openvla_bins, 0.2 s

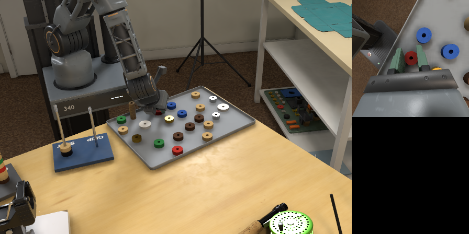R -60 -35 1342, 22 29 93, 96 12 -26, 29. Base. Camera 729, -4 -84 -55

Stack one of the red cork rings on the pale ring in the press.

127 124 125 128 128 128 62 128 128 128
